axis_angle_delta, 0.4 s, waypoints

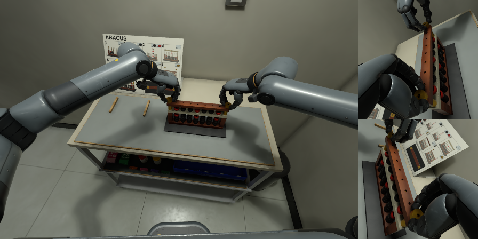R 551 -207 179, 0 0 -100, 79 61 0, 16, tips 18 31 123, 25 62 124, 6 65 125, -13 41 58. L 588 27 181, 0 1 -100, -31 95 0, 16, tips 18 -30 123, 25 -62 125, 6 -64 125, -13 -42 58. Camera 124 -1 634, 62 -2 -79, -3 -100 0

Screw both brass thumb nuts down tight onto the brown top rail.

right position: 0.3 0.1 0.1; rotation: 0.00 -0.01 -1.00 39.1; gripper: 0.1; thumb: 0.0 1.3 -0.4; index: -0.1 -0.8 -0.2; middle: 0.0 -0.9 -0.3; ring: 0.0 0.0 0.0
left position: 0.2 0.2 0.1; rotation: 0.01 0.00 -1.00 39.0; gripper: 0.2; thumb: 0.1 -1.3 -0.4; index: -0.1 0.8 -0.2; middle: 0.0 0.8 -0.3; ring: 0.0 0.0 0.0
